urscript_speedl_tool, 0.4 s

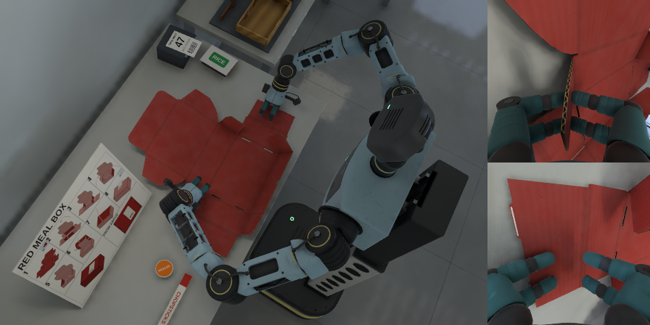R 262 1587 831, -20 88 -43, -38 -47 -80, 33, tips 19 -24 109, 19 25 110, -19 25 110, -19 -23 109. L 15 1558 512, 31 85 43, 55 -53 65, 0, tips 19 9 106, 19 -6 104, -19 -6 103, -19 8 103. Base. Camera 1594, 10 92 37, 99 -11 0

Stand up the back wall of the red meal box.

speedl(in_tool([0.000, 0.000, 0.000, 0.00, 0.00, 0.00]), a=5) # right
rq_move(177) # right
set_thumb([0.000, 0.000, 0.000]) # right
set_index([0.000, 0.000, 0.000]) # right
set_middle([0.000, 0.000, 0.000]) # right
set_ring([0.000, -0.003, 0.001]) # right
speedl(in_tool([-0.052, 0.017, 0.001, 0.32, 1.11, 0.74]), a=5) # left
rq_move(255) # left
set_thumb([0.000, 0.000, 0.003]) # left
set_index([0.000, 0.002, -0.005]) # left
set_middle([0.000, 0.000, 0.000]) # left
set_ring([0.000, -0.001, -0.003]) # left
set_base([0.000, 0.000, 0.000])
